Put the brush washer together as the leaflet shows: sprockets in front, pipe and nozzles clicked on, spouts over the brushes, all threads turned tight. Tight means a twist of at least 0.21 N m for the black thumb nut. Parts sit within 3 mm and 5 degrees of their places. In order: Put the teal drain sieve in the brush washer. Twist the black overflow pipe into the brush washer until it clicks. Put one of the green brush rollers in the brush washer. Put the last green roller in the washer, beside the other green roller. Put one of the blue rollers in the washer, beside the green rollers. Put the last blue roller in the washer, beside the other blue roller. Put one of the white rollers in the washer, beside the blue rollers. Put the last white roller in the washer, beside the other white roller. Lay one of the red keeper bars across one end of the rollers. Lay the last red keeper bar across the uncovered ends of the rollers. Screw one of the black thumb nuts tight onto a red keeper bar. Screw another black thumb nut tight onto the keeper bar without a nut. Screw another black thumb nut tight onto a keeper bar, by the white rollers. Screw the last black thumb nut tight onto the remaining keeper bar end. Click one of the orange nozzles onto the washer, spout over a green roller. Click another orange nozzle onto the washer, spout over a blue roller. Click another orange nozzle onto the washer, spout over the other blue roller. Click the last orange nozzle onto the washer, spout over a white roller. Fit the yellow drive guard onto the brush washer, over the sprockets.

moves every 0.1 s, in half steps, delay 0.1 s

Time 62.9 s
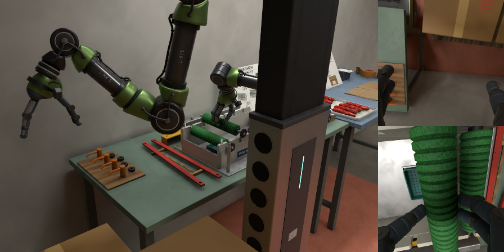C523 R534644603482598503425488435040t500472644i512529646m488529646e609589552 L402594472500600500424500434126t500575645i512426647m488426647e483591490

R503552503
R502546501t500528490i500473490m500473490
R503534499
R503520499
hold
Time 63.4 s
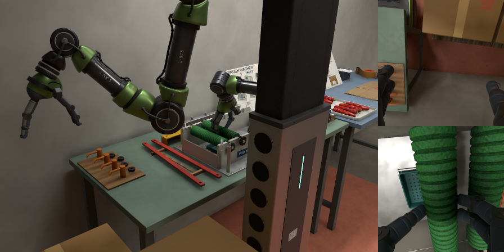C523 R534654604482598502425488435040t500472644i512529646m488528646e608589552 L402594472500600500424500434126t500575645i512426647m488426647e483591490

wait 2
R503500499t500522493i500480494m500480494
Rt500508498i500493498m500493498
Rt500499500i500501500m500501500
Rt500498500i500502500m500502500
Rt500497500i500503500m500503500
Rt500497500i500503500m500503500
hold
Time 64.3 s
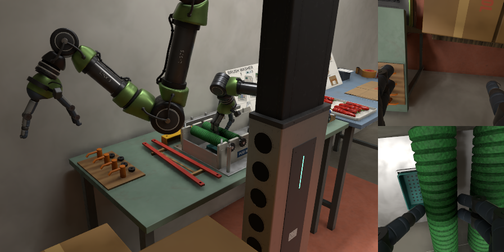C523 R534654604482598502425488435046t500468644i512532646m488531646e608589552 L402594472500600500424500434126t500575645i512426647m488426647e483591490

Rt500498500m500502500
Rt500498500m500502500
Rt500498501
Rt500498501
hold
R503496499
R503478499
R505454502
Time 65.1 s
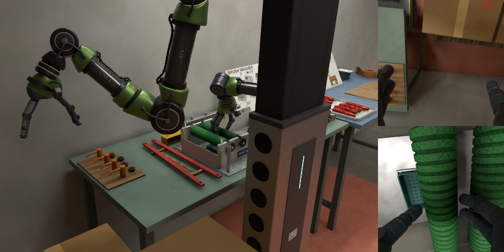C523 R534653604482598502425488435052t500464645i512534646m488534646e608589552 L402594472500600500424500434126t500575645i512426647m488426647e483591490

R519428513501500498500
R537410530
R565406551499500497500
R589408570500498496500
R611422584
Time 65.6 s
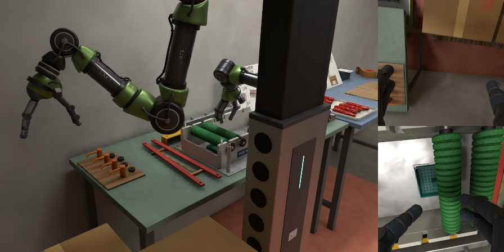C523 R542637610483599502425489435053t500464645i512534646m488534646e608589547 L402594472500600500424500434126t500575645i512426647m488426647e483591490

R623436594501500494500
R629454599500500491500
R632466602500500491500
R635478606500500489500
R637488606502500490500
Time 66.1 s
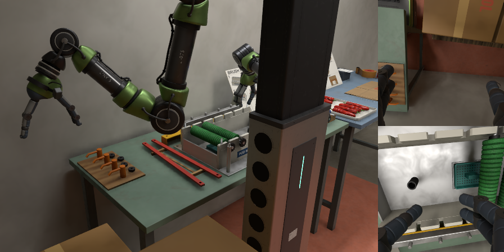C523 R567627630487599501425491434053t500464645i512534646m488534646e595590541 L402594472500600500424500434126t500575645i512426647m488426647e483591490

R637500606500500489500
R637508606500500489500
R637518606500500489500
R635526606500500489500
R634538603502500490500
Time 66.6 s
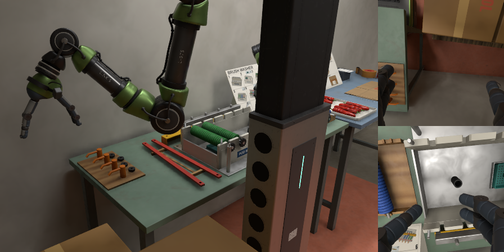C523 R593629651493600500425495434053t500464645i512534646m488534646e585592556 L402594472500600500424500434126t500575645i512426647m488426647e483591490

R630546601501500492500
R623558594501500492500
R612566587501500492500
R596574575
R579576563
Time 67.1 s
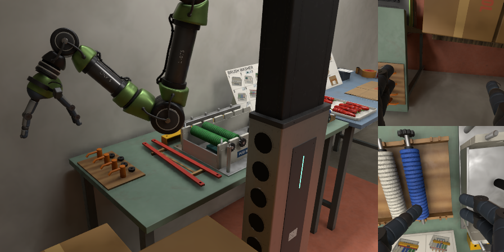C523 R617641670498600500425498434053t500464645i512534646m488534646e587592574 L402594472500600500424500435126t500575645i512426647m488426647e483591490

R560576548502498496500
R546572535
R531564525
R520552515501500498500
R510534507
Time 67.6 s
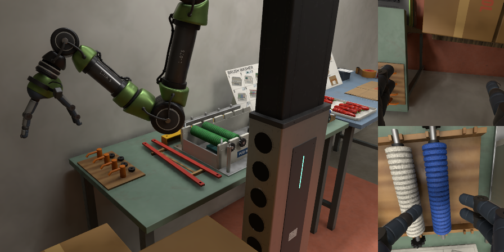C523 R626654678499600500425499434053t500464645i512534646m488534646e591591583 L402594472500600500424500434126t500575645i512426647m488426647e483591490

R505516502
hold
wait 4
R499500497
hold
hold
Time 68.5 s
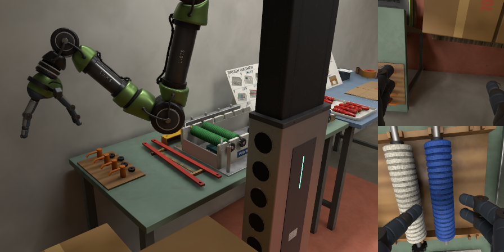C523 R627657678500600500425500434053t500464645i512534646m488534646e591590584 L402594472500600500424500434126t500575645i512426647m488426647e483591490

hold
R499514497
R499528497
R497546497
R499552497502502501500
R499552497
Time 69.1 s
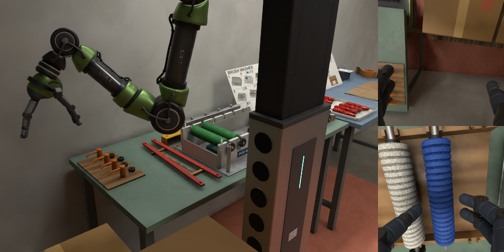C523 R626661678500600500425500434053t500464645i512534646m488534646e591590584 L402594472500600500424500434126t500575645i512426647m488426647e483591490

R501544498
R501534498
R501526498
hold
hold
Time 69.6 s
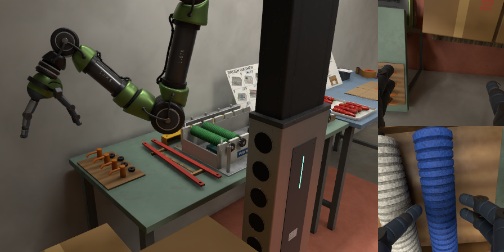C523 R626670678500600500424500435053t500464645i512534646m488534646e591590586 L402594472500600500424500434126t500575645i512426647m488426647e483591490

hold
Rt500504500i500496500m500496500
Rt500510500m500495500
Rt500505500i500496500
Rt500499500i500496500m500495500
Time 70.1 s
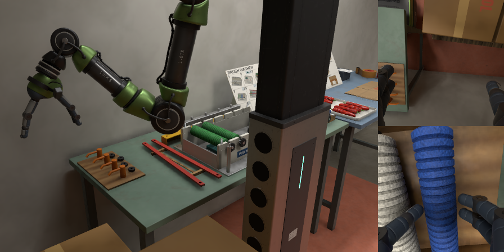C523 R626670678500600500424500435045t500469646i512531646m488531646e591590586 L402594472500600500424500434126t500575645i512426647m488426647e483591490

R501500498i500496500m500500501
Rt500508498m500496499
Rt500521494i500487497m500487497
Rt500532488i500479493m500478493
Rt500532487i500475492m500476492
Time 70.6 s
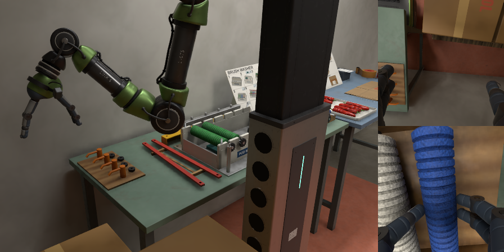C523 R626670678500600500424500435041t500471645i512529646m488529646e591590586 L402594472500600500424500434126t500575645i512426647m488426647e483591490

Rm500475492
Ri500474492
hold
Rm500475492
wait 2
R499476497
R497448497
R488412488
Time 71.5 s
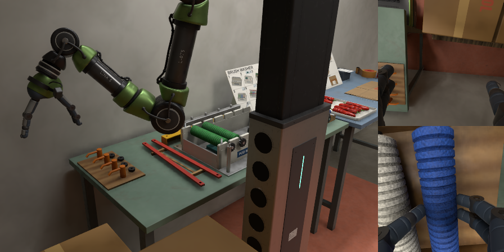C523 R626668678500600500424500435040t500472644i512528646m488528646e591590585 L403594473500600500424500434126t500575645i512426647m488426647e483591490

R471386476
R445372456
R421372437
R398386420
R384402407
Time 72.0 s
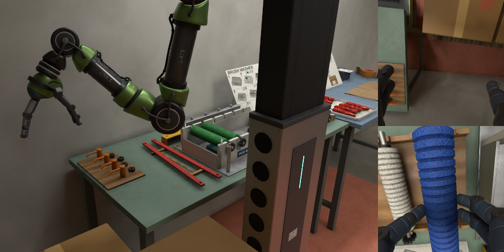C523 R615645669500600501424501435040t500472644i512528646m488528646e587592572 L403594472500600500424500434126t500575645i512426647m488426647e484591490

R374422398498500499500
R370438394
R365454390
R363468389
R361480388
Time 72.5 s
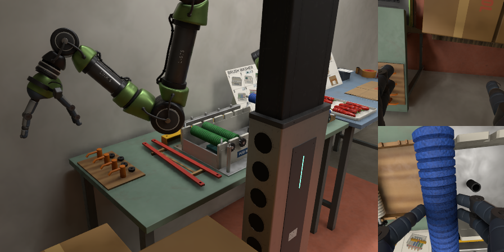C523 R589633648501600500424501434040t500472644i512528646m488528646e587592552 L402594472500600500424500434126t500575645i512426647m488426647e483591490

R363490389
R367498391
R371506395
R383514404
R394522414
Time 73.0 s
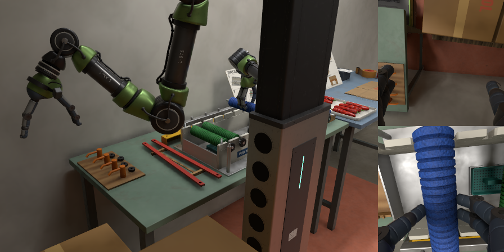C523 R562633627501600501424501434040t500472644i512528646m488528646e598590546 L402594472500600500424500434126t500575645i512426647m488426647e483591490

R412528426
R426532439
R449534458
R468536473
R484526486
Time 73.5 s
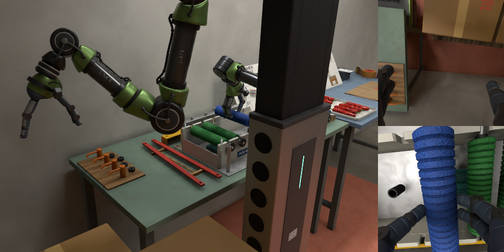C523 R548640616501600500424501435040t500472644i512528646m488528646e602590550 L402594472500600500424500435126t500575645i512426647m488426647e483591490

R494514493
hold
hold
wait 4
R504496500
hold
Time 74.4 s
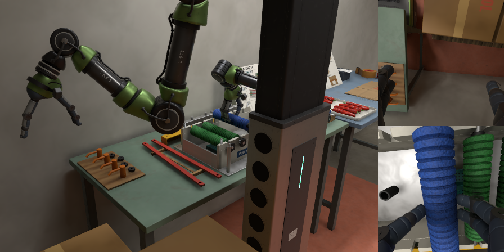C523 R547642615501600500424500435040t500472644i512528646m488528646e602590551 L402594472500600500424500434126t500575645i512426647m488426647e483591490

hold
Rt500530489i500474491
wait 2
R501512498
R500526500
R500540500
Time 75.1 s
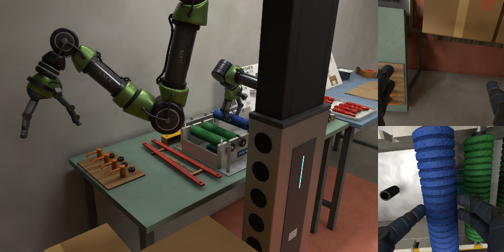C523 R547643615501600500424500434040t500472644i512528646m488528646e602590551 L402594472500600500424500434126t500575645i512426647m488426647e483591490

R500546500
R501544498
R501540498
R503530499
R503522499
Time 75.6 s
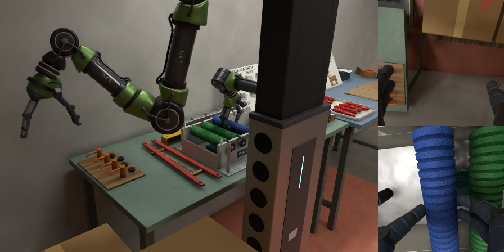C523 R547652615501600500424500435040t500472644i512528646m488528646e601591551 L402594472500600500424500434126t500575645i512426647m488426647e483591490

hold
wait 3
R503502499t500516496i500486496m500487497
Rt500499500i500499500m500499500
Rt500499500i500501500m500501500
Rt500498500i500503500m500503500
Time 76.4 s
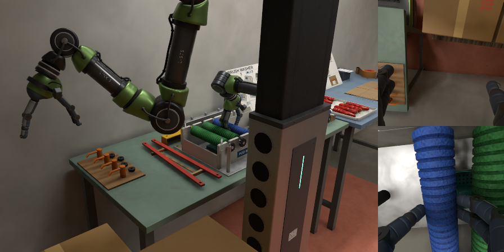C523 R547654615500600500424500435043t500470645i512529646m488529646e601591551 L402594472500600500424500434126t500575645i512426647m488426647e483591490

R503502499t500497500i500504500m500504500
hold
Rt500498500
Ri500503500m500503500
hold
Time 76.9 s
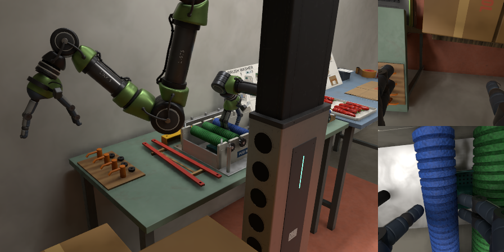C523 R547654615500600500424500435048t500466645i512532646m488532646e601591551 L402594472500600500424500435126t500575645i512426647m488426647e483591490

Rm500503500
Ri500503500m500503500
Rm500503500
Ri500503500
Rm500503500
R501488498i500503500 L509498509
R501468498m500503500 L520498524500502500500
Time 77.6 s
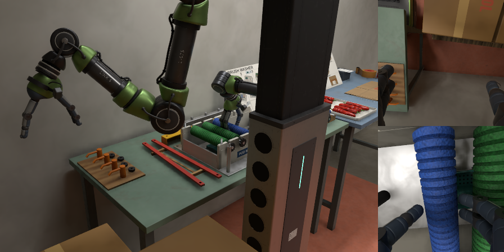C523 R547654615500600500424500435050t500466645i512533646m488533646e601591551 L402594472500600500424500434126t500575645i512426647m488426647e484591490

R511448514 L537500545500506500500
R532440542t500499500i500500501m500500501 L550500564500508500500
R556444575i500499500m500499500 L558500572500510500500
R577458604i500499500 L556498571500510500500
R590474623t500499501 L549498561500510500500
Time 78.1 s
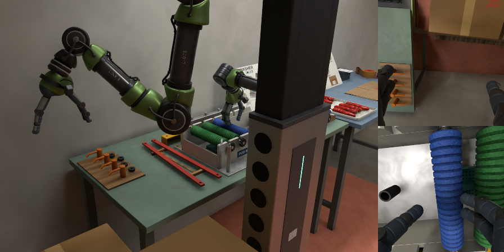C523 R552645622500600499424500434052t500466645i512535647m488535647e598591549 L410594483500600500422499438126t500575645i512426647m488426647e492592492

R596488634 L539500550
R599498638 L528500534
R600504640503500499500 L517500521
R602510641
R602516639
